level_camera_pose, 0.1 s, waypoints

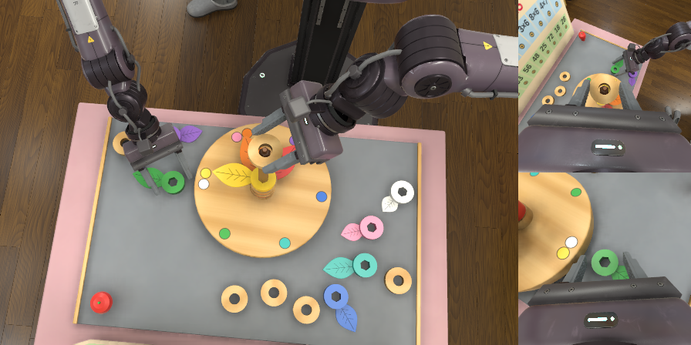R -189 1009 228, 31 74 -60, -89 0 -46, 68. L 13 708 212, -65 73 -18, -27 0 96, 54. Base. Camera 1044, 0 97 24, 100 0 0
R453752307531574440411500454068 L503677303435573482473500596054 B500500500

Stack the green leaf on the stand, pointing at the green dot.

R453753307531573440411500454028 L503679303435573482473500596045
